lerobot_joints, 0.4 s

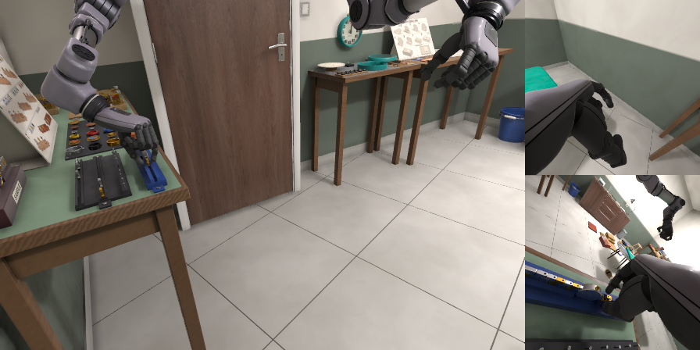R joints -15 50 87 99 -66 -103, 324 -433 901, 18 12 -98, 17 97 15, 7, tips 15 30 125, 22 61 126, 5 43 74, -11 40 66, -27 37 59. L joints 33 0 75 42 -83 -2, 608 107 1056, -28 -57 -77, -93 35 7, 32, tips 15 -14 109, 24 -79 111, 5 -43 74, -11 -40 66, -27 -38 59. Torso joints 632. Base. Camera 1064 -370 1197, -85 26 -47, 32 94 -6
{"right_j1.pos": -14.9, "right_j2.pos": 49.6, "right_j3.pos": 87.0, "right_j4.pos": 99.4, "right_j5.pos": -65.9, "right_j6.pos": -103.5, "right_grip.pos": 7, "right_thumb_x.pos": 14.6, "right_thumb_y.pos": 30.5, "right_thumb_z.pos": 124.7, "right_index_x.pos": 21.6, "right_index_y.pos": 60.6, "right_index_z.pos": 125.9, "right_middle_x.pos": 5.0, "right_middle_y.pos": 43.4, "right_middle_z.pos": 73.8, "right_ring_x.pos": -11.3, "right_ring_y.pos": 40.0, "right_ring_z.pos": 65.7, "right_little_x.pos": -27.0, "right_little_y.pos": 37.4, "right_little_z.pos": 58.8, "left_j1.pos": 32.7, "left_j2.pos": -0.4, "left_j3.pos": 74.8, "left_j4.pos": 42.0, "left_j5.pos": -82.8, "left_j6.pos": -1.8, "left_grip.pos": 33, "left_thumb_x.pos": 15.2, "left_thumb_y.pos": -13.9, "left_thumb_z.pos": 109.4, "left_index_x.pos": 23.8, "left_index_y.pos": -78.6, "left_index_z.pos": 110.6, "left_middle_x.pos": 5.0, "left_middle_y.pos": -43.3, "left_middle_z.pos": 74.2, "left_ring_x.pos": -11.3, "left_ring_y.pos": -39.8, "left_ring_z.pos": 65.9, "left_little_x.pos": -27.1, "left_little_y.pos": -38.0, "left_little_z.pos": 59.2, "t1.pos": 632.5, "forward.pos": 0.0, "left.pos": 0.0, "turn_left.pos": 0.0}

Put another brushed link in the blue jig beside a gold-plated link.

{"right_j1.pos": -16.2, "right_j2.pos": 55.8, "right_j3.pos": 84.8, "right_j4.pos": 106.6, "right_j5.pos": -65.8, "right_j6.pos": -106.0, "right_grip.pos": 5, "right_thumb_x.pos": 14.5, "right_thumb_y.pos": 32.6, "right_thumb_z.pos": 124.7, "right_index_x.pos": 21.2, "right_index_y.pos": 60.7, "right_index_z.pos": 125.9, "right_middle_x.pos": 5.0, "right_middle_y.pos": 43.5, "right_middle_z.pos": 74.2, "right_ring_x.pos": -11.3, "right_ring_y.pos": 40.0, "right_ring_z.pos": 66.0, "right_little_x.pos": -27.0, "right_little_y.pos": 37.4, "right_little_z.pos": 59.6, "left_j1.pos": 32.7, "left_j2.pos": -0.4, "left_j3.pos": 74.7, "left_j4.pos": 42.1, "left_j5.pos": -82.8, "left_j6.pos": -1.8, "left_grip.pos": 34, "left_thumb_x.pos": 15.3, "left_thumb_y.pos": -13.8, "left_thumb_z.pos": 109.4, "left_index_x.pos": 23.4, "left_index_y.pos": -78.8, "left_index_z.pos": 110.4, "left_middle_x.pos": 5.0, "left_middle_y.pos": -43.3, "left_middle_z.pos": 74.3, "left_ring_x.pos": -11.3, "left_ring_y.pos": -39.8, "left_ring_z.pos": 66.0, "left_little_x.pos": -27.2, "left_little_y.pos": -37.9, "left_little_z.pos": 59.3, "t1.pos": 632.5, "forward.pos": 0.0, "left.pos": -0.1, "turn_left.pos": 0.0}
